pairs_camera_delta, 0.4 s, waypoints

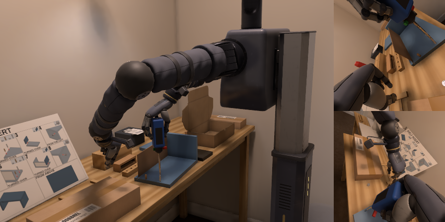R -35 90 1212, 5 98 20, -98 9 -20, 35, tips 14 21 124, 24 71 125, 5 71 125, -10 43 56, -22 42 51. L -211 196 1209, -23 88 43, -30 35 -89, 6, tips 14 -32 125, 15 -62 126, 7 -43 74, -10 -40 66, -22 -39 59. Base. Camera 569, -4 -97 -23

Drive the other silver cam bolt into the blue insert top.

R: position x=+0 y=+2 z=+2 grip=-15 thumb thumb_x=+3 thumb_y=+41 thumb_z=-16 index index_x=-3 index_y=-22 index_z=-7 middle middle_x=+1 middle_y=-22 middle_z=-9 ring ring_x=+0 ring_y=+0 ring_z=+0 little little_x=+0 little_y=+0 little_z=+0 | L: grip=-1 thumb thumb_x=+0 thumb_y=+0 thumb_z=+0 index index_x=+0 index_y=+0 index_z=+0 middle middle_x=+0 middle_y=+0 middle_z=+0 ring ring_x=+0 ring_y=+0 ring_z=+0 little little_x=+1 little_y=+1 little_z=-1 | base forward=+0 left=+0 turn_left=+0.0
